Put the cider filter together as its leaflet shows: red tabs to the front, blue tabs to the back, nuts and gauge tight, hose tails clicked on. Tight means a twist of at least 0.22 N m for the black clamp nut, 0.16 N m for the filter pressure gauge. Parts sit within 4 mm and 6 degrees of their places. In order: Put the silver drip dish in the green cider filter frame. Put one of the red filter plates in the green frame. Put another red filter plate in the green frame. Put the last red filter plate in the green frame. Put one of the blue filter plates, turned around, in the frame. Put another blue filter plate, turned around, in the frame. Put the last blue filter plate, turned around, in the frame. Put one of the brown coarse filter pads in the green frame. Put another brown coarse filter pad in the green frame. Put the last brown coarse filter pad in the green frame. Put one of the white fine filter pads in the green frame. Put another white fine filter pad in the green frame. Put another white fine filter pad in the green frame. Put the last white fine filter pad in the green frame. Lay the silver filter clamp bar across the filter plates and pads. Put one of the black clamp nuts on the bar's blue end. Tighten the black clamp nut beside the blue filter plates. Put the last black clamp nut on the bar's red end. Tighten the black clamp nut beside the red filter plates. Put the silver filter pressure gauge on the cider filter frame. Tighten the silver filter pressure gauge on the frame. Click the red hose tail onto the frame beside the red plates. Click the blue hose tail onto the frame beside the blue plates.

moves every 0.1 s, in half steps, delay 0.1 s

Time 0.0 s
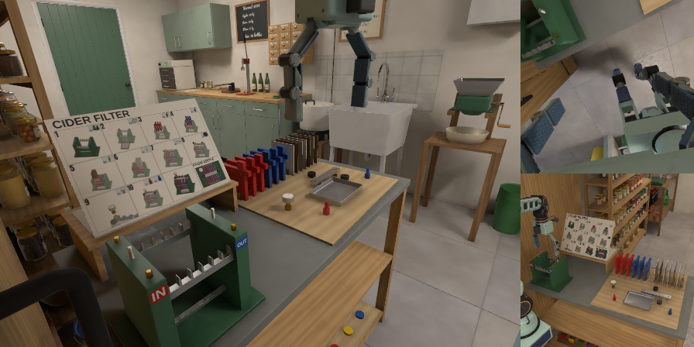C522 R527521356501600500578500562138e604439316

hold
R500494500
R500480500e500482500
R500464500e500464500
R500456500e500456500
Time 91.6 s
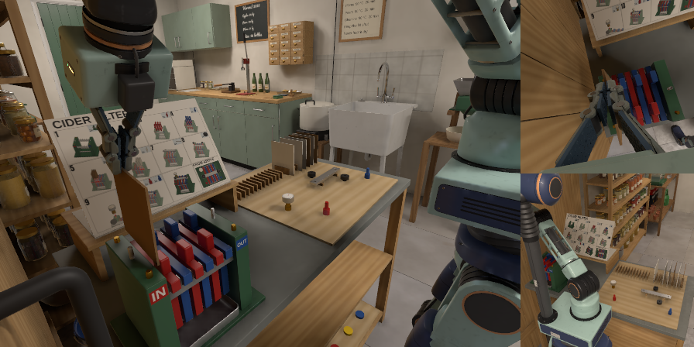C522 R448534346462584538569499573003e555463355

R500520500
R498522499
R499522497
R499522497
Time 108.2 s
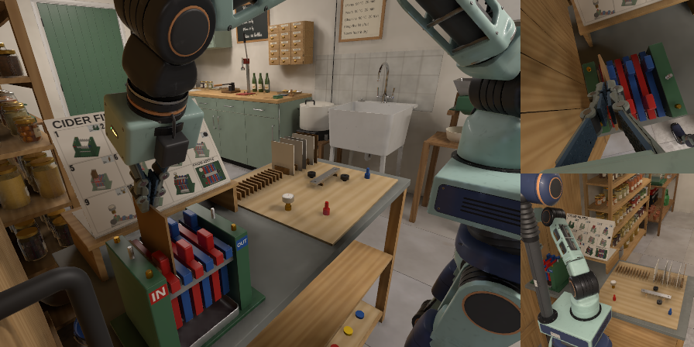C522 R455550347463585538570498572003e548465370

R494526505495500494500
R494550506494500494500
R494570506e477530512
R497576503497500497500
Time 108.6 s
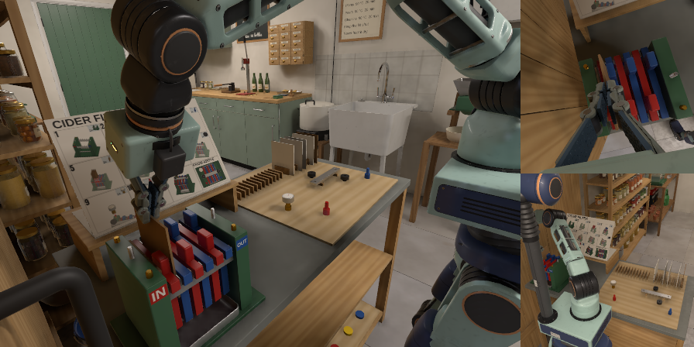C522 R454560348466587536570498572003e545469371

R497568503
R497552501
R500542500
R500526500
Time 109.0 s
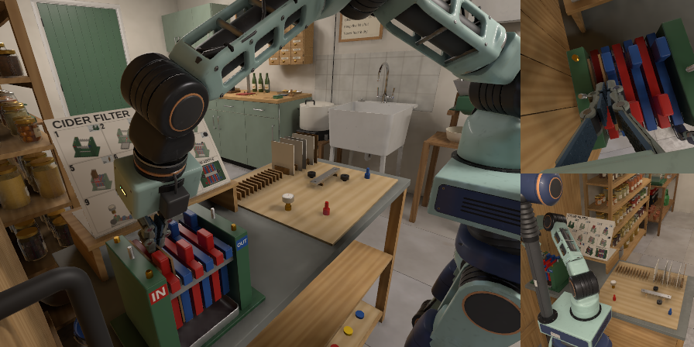C522 R454573348467588535570498572003e542475371

hold
hold
R499502502500500500510
R499502502500500500508
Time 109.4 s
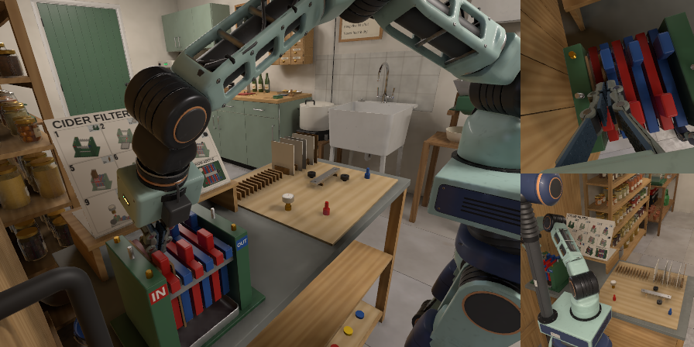C522 R454574348467588535570498572006e541475371

hold
hold
hold
hold
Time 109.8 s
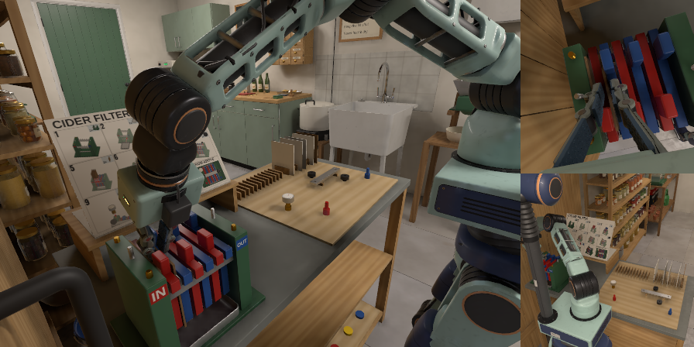C522 R454574348467588535570498572014e541475371

hold
hold
R498500499
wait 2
R500478500
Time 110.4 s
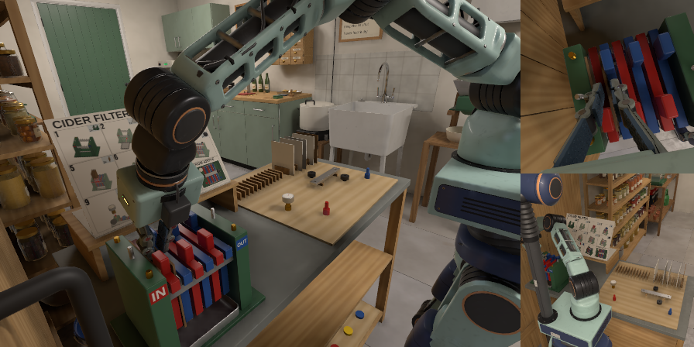C522 R453574348467588535570498572014e541476371

R501456503
R506438514
R515436532
R529446568
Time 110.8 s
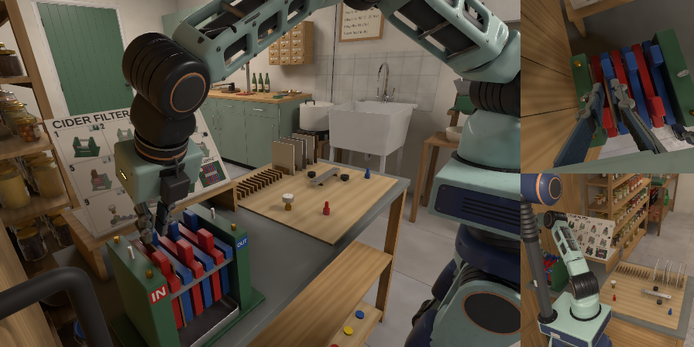C522 R455562351466588535570498572014e545468374

R543462602500498500500e546428573
R550478619
R553486624
R552494619
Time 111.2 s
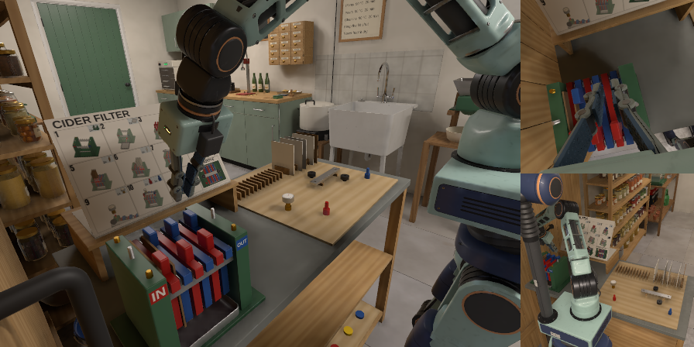C522 R465556375465587534569499573014e557453389

R551496623
R551500623
R552502619499500497500e554468549
R554502622e554472549
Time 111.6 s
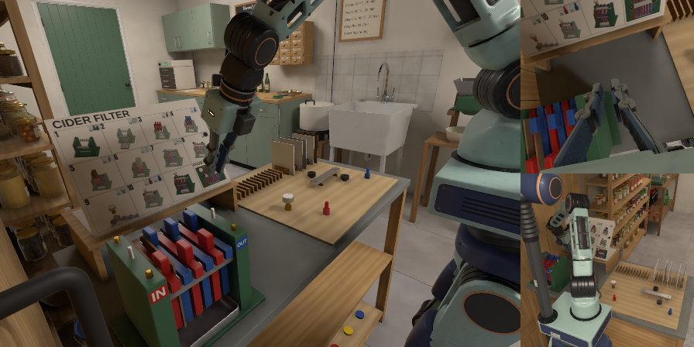C522 R477556402465588534569499573014e569444399

R552500621501498498500e552476542
R552502621
R552502621
R552500621500500500500
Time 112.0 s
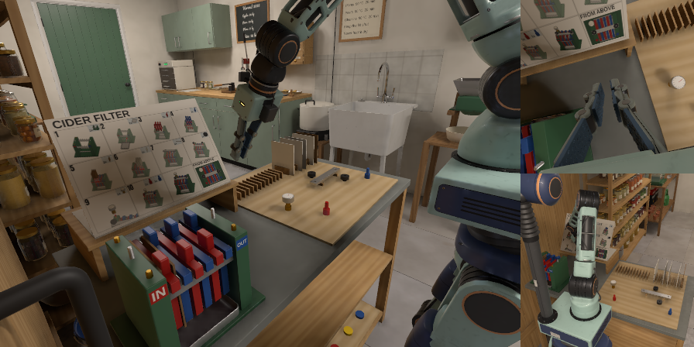C522 R488556428466588533568499574014e580439407

R553500624
R552502619
R553502624
R551502623e537506554
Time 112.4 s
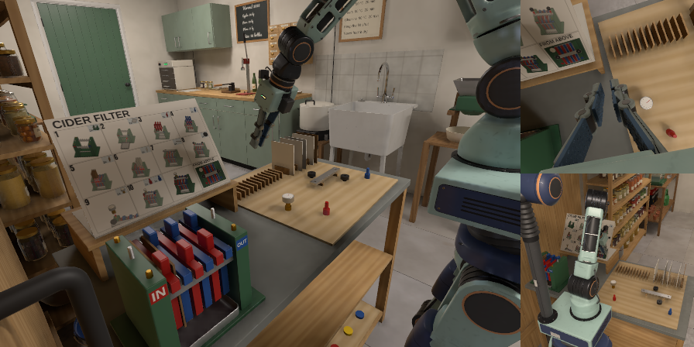C522 R500557455465588533568499574014e589438415

R553500624
R552502621500498500500
R553500624
R555502624
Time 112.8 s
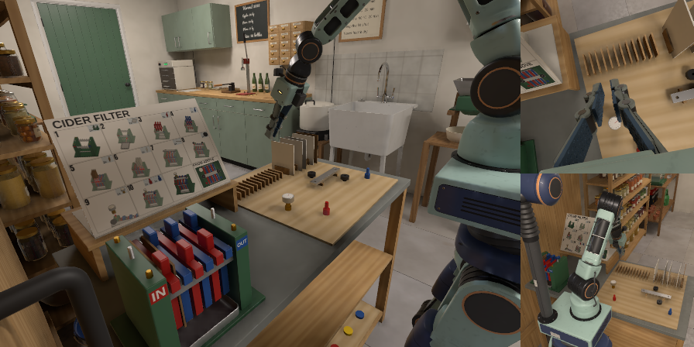C522 R511557481465588532567500574014e598441429

R554502622
R554502622e552538569
R553500624e553544569
R554502626e552548567
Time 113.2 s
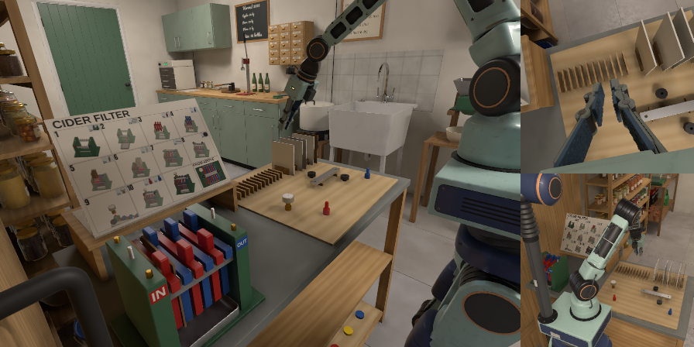C522 R523557508465588532567500574014e609449444

R552502621502498501500
R552502619
R551504617
R550506614
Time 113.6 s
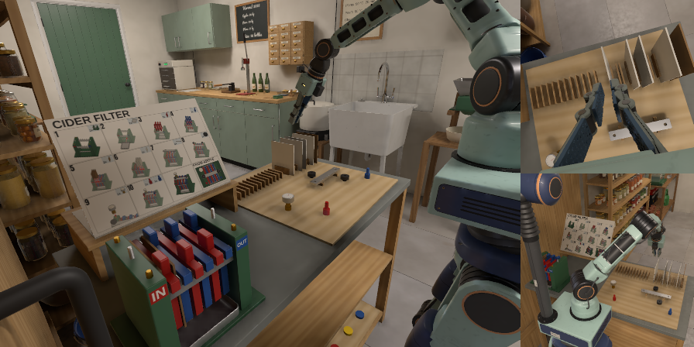C522 R534558534465588531566500575014e618462457

R550510614
R548516608500500500500
R544520604e500586546
R540526599
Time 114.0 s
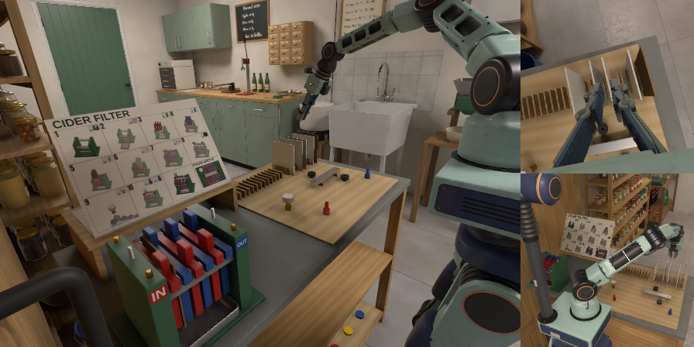C522 R544561558464589530565501576014e620479468

R539536590
R529548568
R519560546
R509560526
